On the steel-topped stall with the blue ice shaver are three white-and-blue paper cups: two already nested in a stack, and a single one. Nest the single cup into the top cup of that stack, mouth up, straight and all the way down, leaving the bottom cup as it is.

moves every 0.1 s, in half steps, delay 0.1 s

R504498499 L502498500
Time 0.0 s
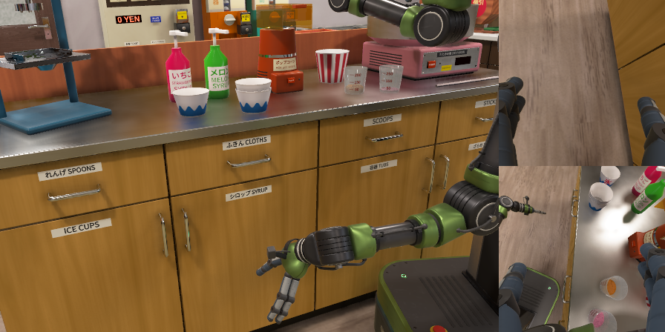C522 R602504584436575485451475584126t500425646i512574647m488574647e587508662 L508672469443582502479483596126t500575645i512426647m488426647e626620473

L502490500
L502476502500502502500
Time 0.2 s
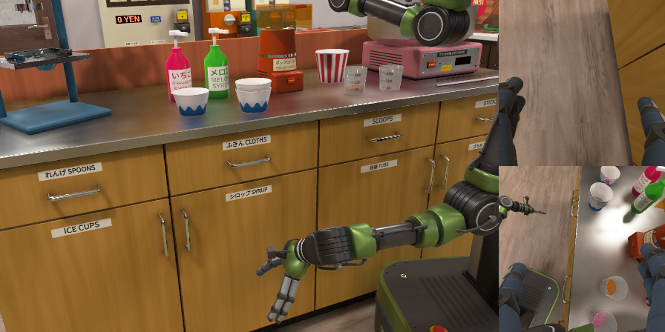C522 R602503584436575485451475584126t500425646i512574647m488574647e588508662 L508672469443582502479483596126t500575645i512426647m488426647e626620473

L503452504499506504500
L503426504499508504500
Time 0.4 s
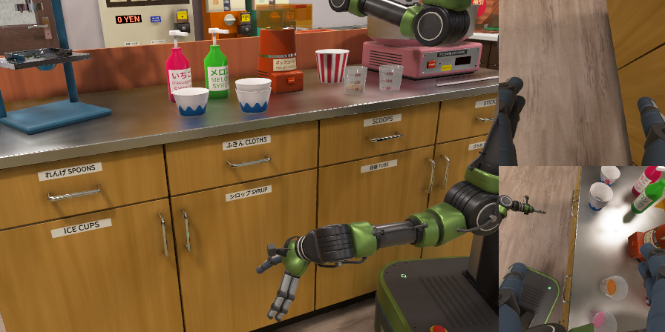C522 R602503584436575485451475584126t500425646i512574647m488574647e588508662 L508668469442582502480483597126t500575645i512426647m488426647e627620473

L503400506497510507500
L503382506497512507500
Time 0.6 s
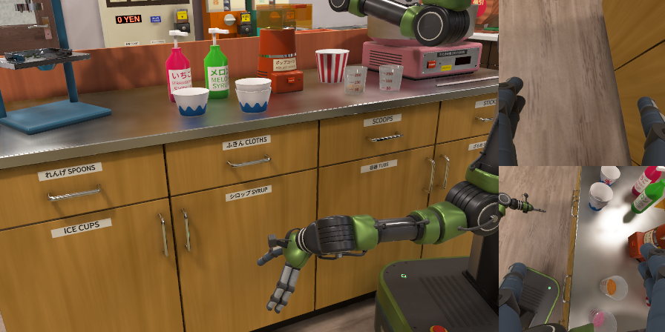C522 R602503584436575485451475584126t500425646i512574647m488574647e588508662 L508663470441581503482484597126t500575645i512426647m488426647e627620473

L505372507497514507500
L505368507497516507500
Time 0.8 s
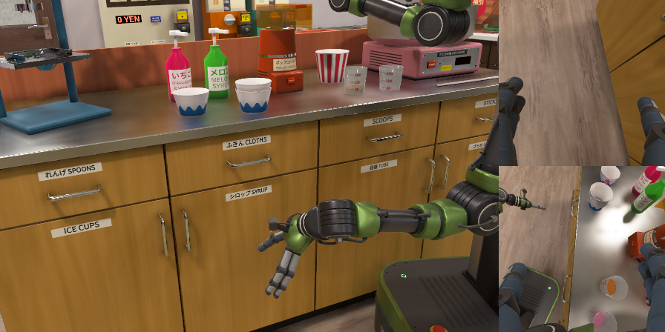C522 R602503584436575485451475584126t500425646i512574647m488574647e588508662 L508652470440580504486484598126t500575645i512426647m488426647e627620473

R502500498 L505368507497516507500
L505368507497516507500
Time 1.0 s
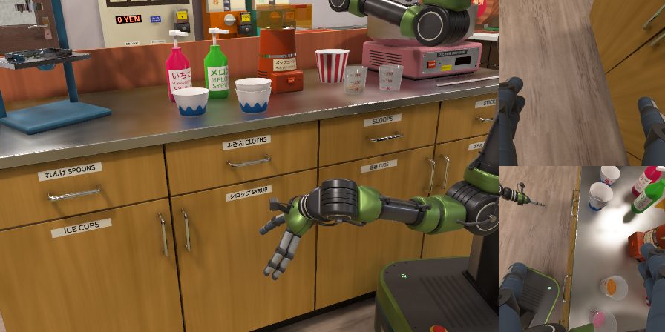C522 R602503584436575485451475584126t500425646i512574647m488574647e587508662 L509637471438578507493485599126t500575645i512426647m488426647e625619472

L503368508497514507500
L505368507497514507500
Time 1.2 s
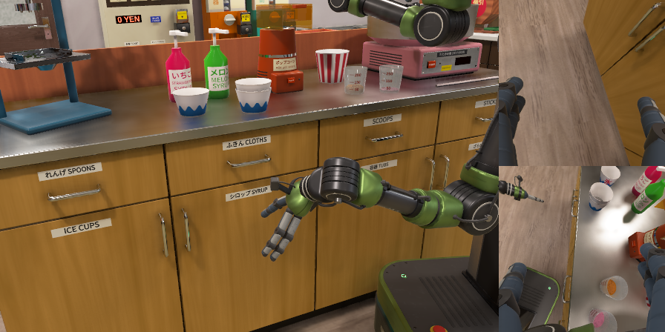C522 R601504584436575485451475583126t500425646i512574647m488574647e587508662 L509625472437577509498486599126t500575645i512426647m488426647e621618471

L506368509497514507500
L505368507497514507500
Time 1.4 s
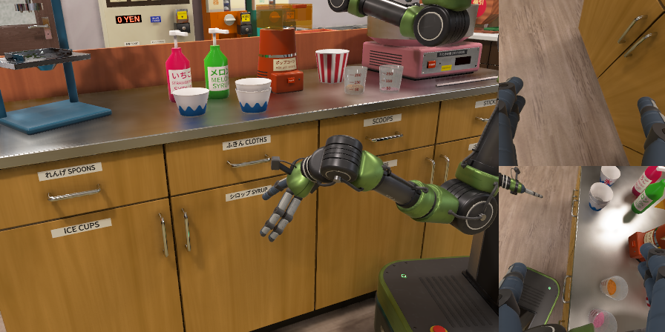C522 R601504584436575485451475584126t500425646i512574647m488574647e587508662 L509613473436576511502488599126t500575645i512426647m488426647e617617470

L506368509497516507500
L505368507497516507500
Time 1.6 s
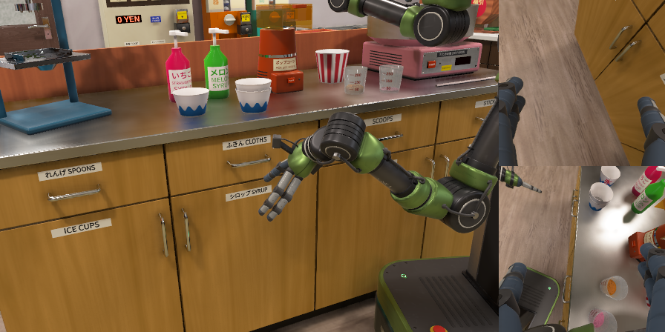C522 R602504584436575485451475584126t500425646i512574647m488574647e587508662 L510602474435575513507489599126t500575645i512426647m488426647e611614468

L504368510497516507500
L504368510497514507500
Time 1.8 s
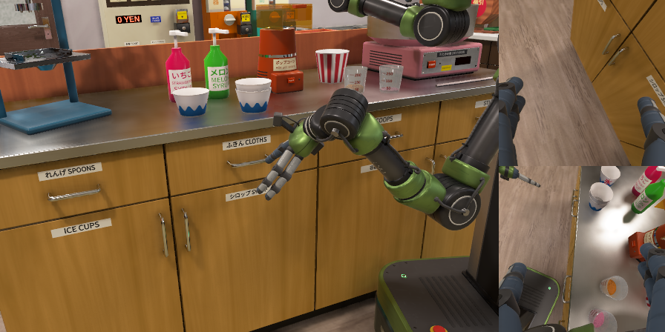C522 R601504584436575485451475584126t500425646i512574647m488574647e587508662 L510593475434574515511490599126t500575645i512426647m488426647e608612467

L502368514497514507500
L499368518497514509500
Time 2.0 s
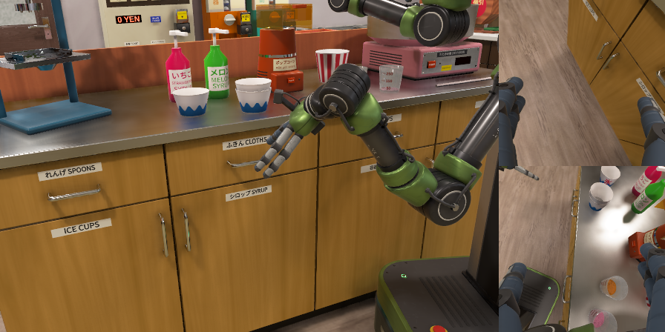C522 R601504584436575485451475584126t500425646i512574647m488574647e587508662 L510578476433572518516491598126t500575645i512426647m488426647e597606464

L495370527497514509500
L490374536497514507500
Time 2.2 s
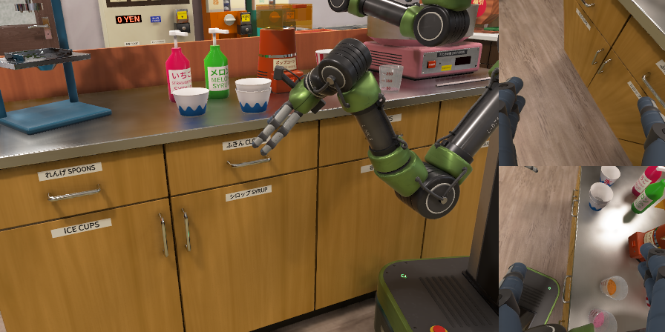C522 R601504584436575485451475584126t500425646i512574647m488574647e587508662 L510569478432571519520492598126t500575645i512426647m488426647e594603463

L486380549497516507500
L478388563497516507500
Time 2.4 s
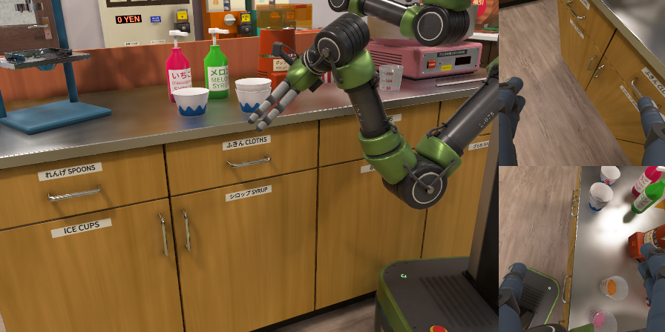C522 R601504584436575485451475584126t500425646i512574647m488574647e587508662 L508556482432570522525494597126t500575645i512426647m488426647e583593462

L470402576499516506500
L465416589497514509500
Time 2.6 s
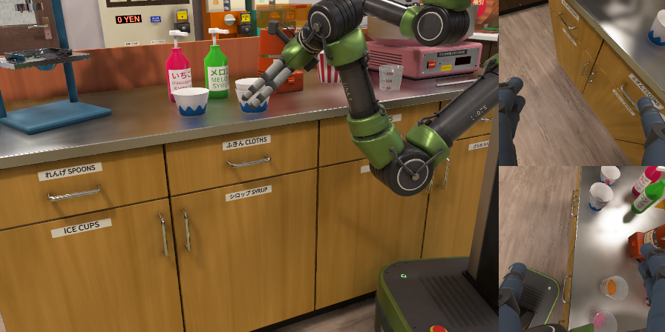C522 R601504584436575485451475584126t500425646i512574647m488574647e587508662 L506548487432569524529495596126t500575645i512426647m488426647e579589463

L458434601497514509500
L452454610497514509500
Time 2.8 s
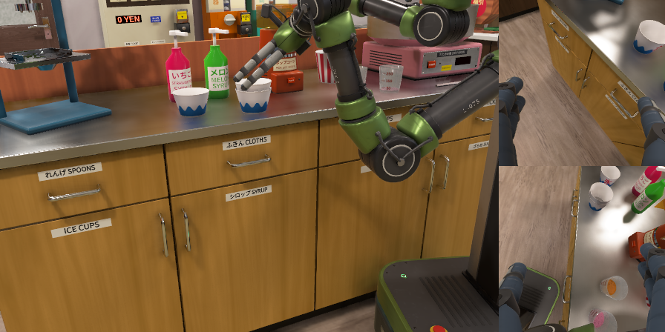C522 R601504584436575485451475584126t500425646i512574647m488574647e587508662 L502540498431567527534497594126t500575645i512426647m488426647e571580470

L449474614497514509500
L447490615497514509500
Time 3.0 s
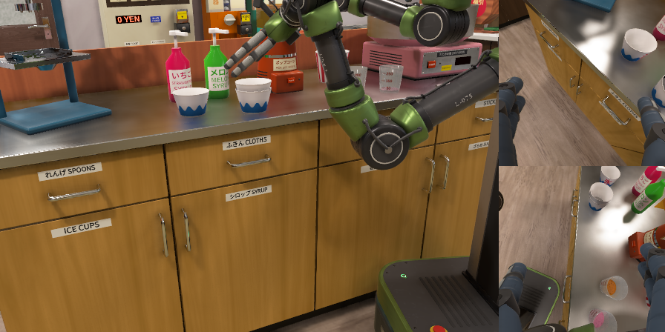C522 R601504584436575485451475584126t500425646i512574647m488574647e587507662 L497537508431566530539499592126t500575645i512426647m488426647e569577476

L445502615497514509500
L445512615497514507500
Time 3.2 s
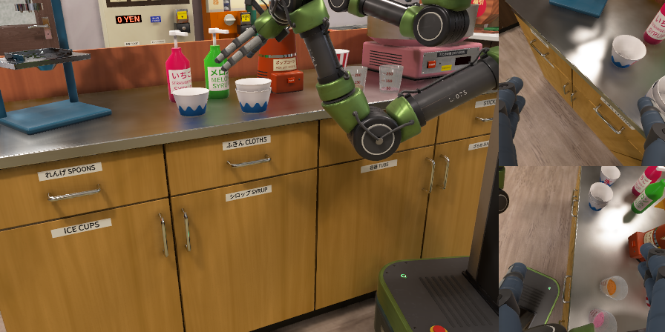C522 R601504584436575485451475584126t500425646i512574647m488574647e587507662 L493537516431565532542500591126t500575645i512426647m488426647e568576479

L444518613497514509500
L444522613497514509500
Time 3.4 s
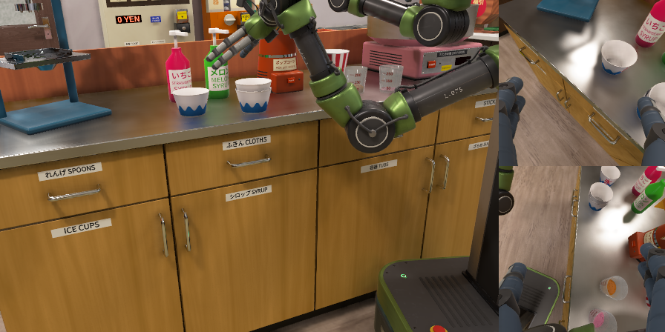C522 R601504584436575485451475584126t500425646i512574647m488574647e587507662 L488538527431564534546502589126t500575645i512426647m488426647e567573485

L442526611497516509500
L442528609497516509500
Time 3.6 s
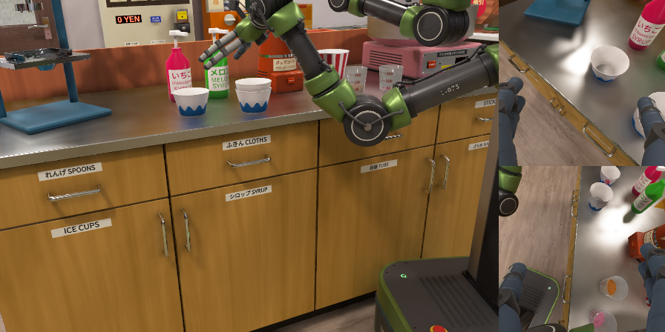C522 R601504584436575485451475584126t500425646i512574647m488574647e587507662 L481541540432563537551504586126t500575645i512426647m488426647e566570494

L443534605499514508500
L444536599499512506500
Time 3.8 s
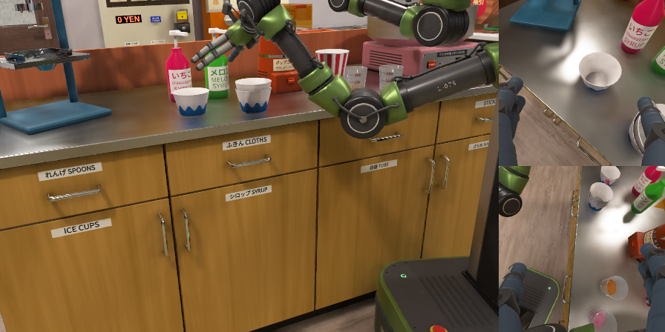C522 R601504584436575485451475584126t500425646i512574647m488574647e587507662 L476544550432562540555506584126t500575645i512426647m488426647e566567498

L449540584499508504500
L456540564
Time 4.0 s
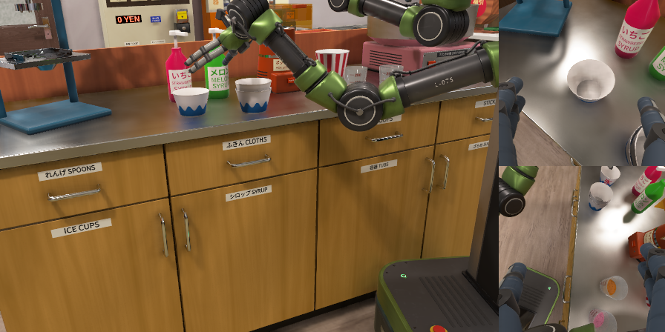C522 R601504584436575485451475584126t500425646i512574647m488574647e587507662 L472546556433561542557507582126t500575645i512426647m488426647e565565500

L465536543
L476530526
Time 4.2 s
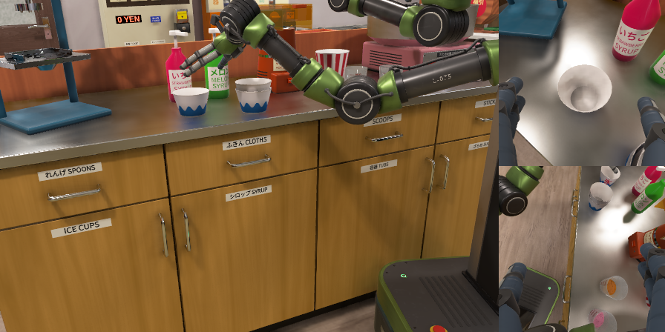C522 R601504584436575485451475584126t500425646i512574647m488574647e587507662 L467551563433561542558508581126t500575645i512426647m488426647e565561504

L486520513
L494510503500500502500
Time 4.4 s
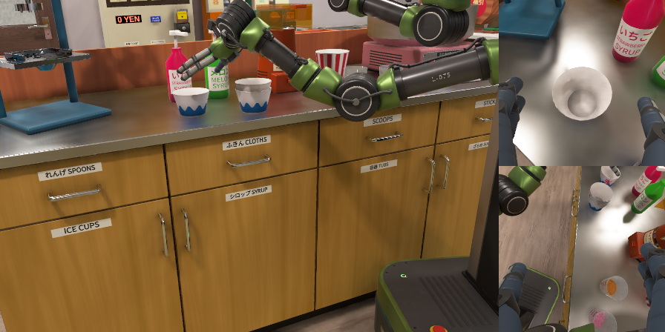C522 R601504584436575485451475584126t500425646i512574647m488574647e587507662 L466553565433561542558508581126t500575645i512426647m488426647e565561505

hold
hold
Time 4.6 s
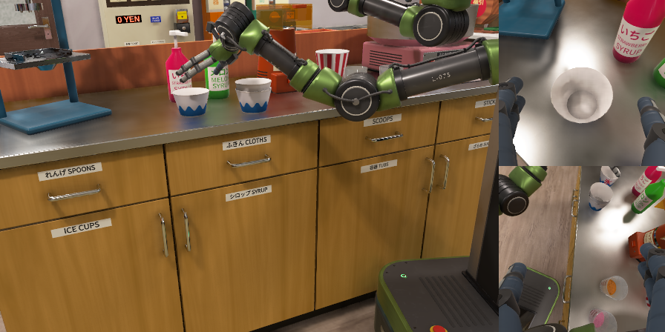C522 R601504584436575485451475584126t500425646i512574647m488574647e587507662 L465554565432561542558508581126t500575645i512426647m488426647e565561505

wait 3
L504496497
L505494495
hold
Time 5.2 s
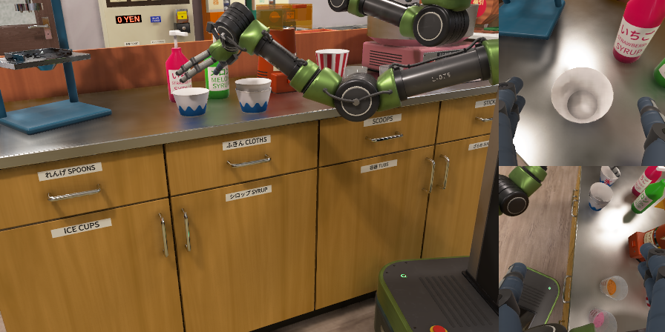C522 R601504584436575485451475584126t500425646i512574647m488574647e587507662 L465554565432560542558508581126t500575645i512426647m488426647e565561505

hold
hold
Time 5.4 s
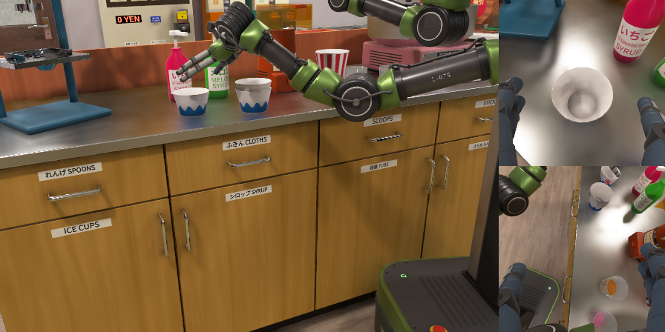C522 R601504584436575485451475584126t500425646i512574647m488574647e587507662 L465553564432560542558508581126t500575645i512426647m488426647e565561505

L502500500t500499500i500501500m500501500
L498504500t500495500i500505500m500505500
L492512503i500505500m500505500
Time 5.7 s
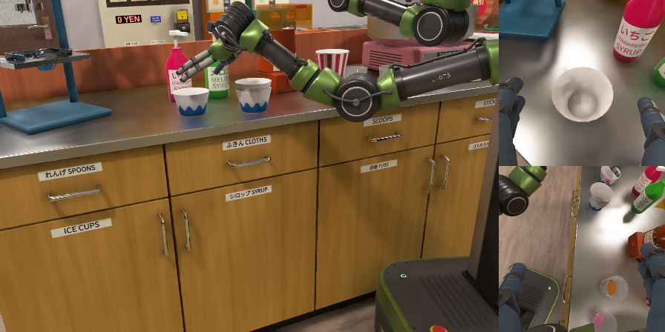C522 R601504584436575485451475584126t500425646i512574647m488574647e587507662 L465553565432560542558508581126t500575645i512426647m488426647e565561505

L483524509t500495500i500505500m500505500
L476536514t500497501i500502501m500502501
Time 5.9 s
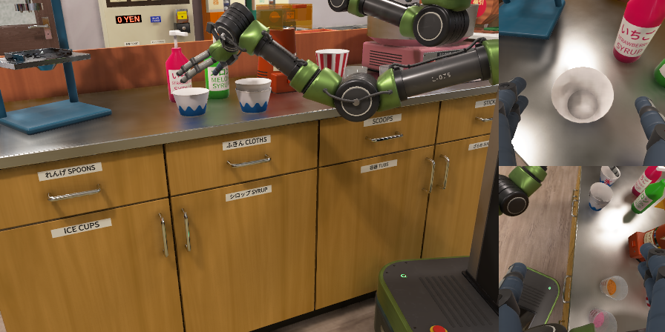C522 R601504584436575485451475584126t500425646i512574647m488574647e587507662 L464555565432561542558508581122t500571646i512431647m488431647e565560505

L472544517t500499500i500501500m500501500
L472544515t500497501i500502501m500502501
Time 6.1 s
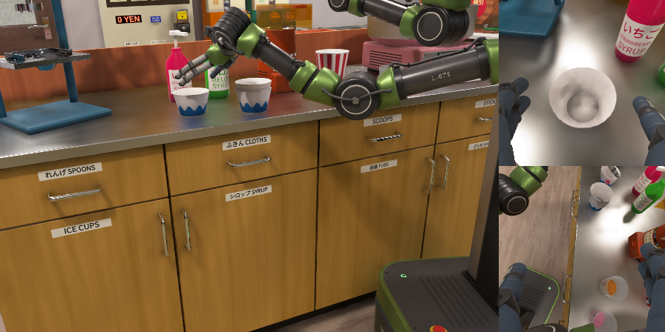C522 R601504584436575485451475584126t500425646i512574647m488574647e587507662 L462559567432561542558508581120t500569646i512432647m488432647e564559505

L478538512t500494501i500505501m500505501
L484530511t500501499i500499499m500499499
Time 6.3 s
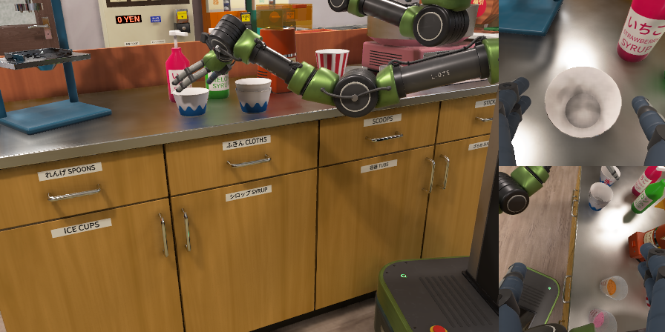C522 R601504584436575485451475584126t500425646i512574647m488574647e587507662 L460562568432561542558508581118t500568646i512433647m488433647e564558506

L491522508t500499500i500501500m500501500
L495514505t500503499i500497499m500497499
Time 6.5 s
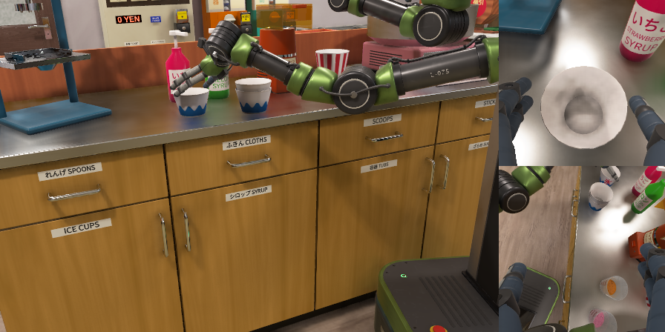C522 R601504584436575485451475584126t500425646i512574647m488574647e587507662 L458565569432561542558508581113t500565647i512435648m488435648e564557506

L498506500
hold
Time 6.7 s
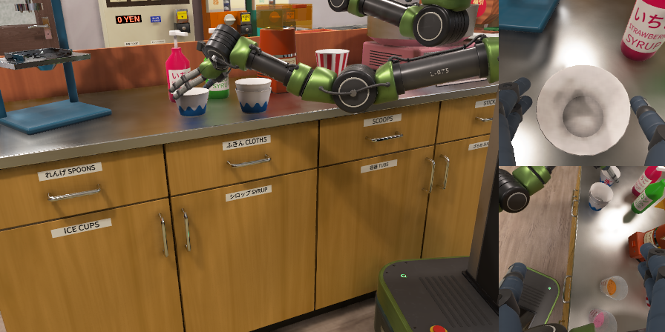C522 R601504584436575485451475584126t500425646i512574647m488574647e587507662 L457567570432561542558508581116t500567646i512433647m488433647e564556506

hold
Lt500501500
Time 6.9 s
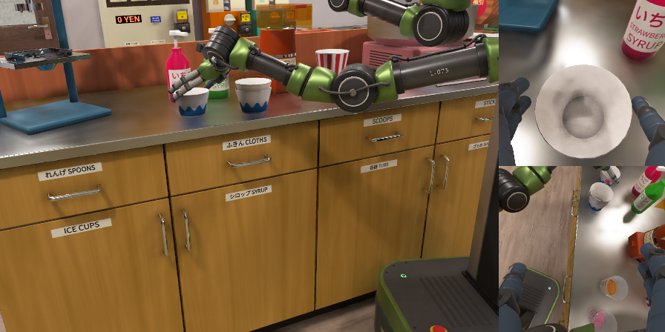C522 R601504584436575485451475584126t500425646i512574647m488574647e587507662 L457567570432560542558508581119t500568646i512432647m488432647e564556506

hold
Lt500499500m500501500
Lt500494502m500505502
hold
Lt500494501m500505501
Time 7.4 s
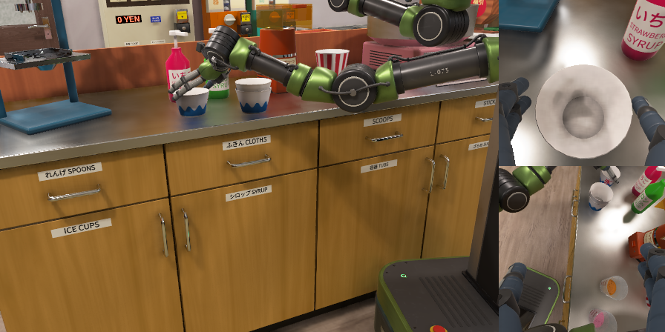C522 R601504584436575485451475584126t500425646i512574647m488574647e587507662 L457567570432560542558508581117t500567646i512432647m488434647e564556506

Lt500497500m500505501
Lt500498500
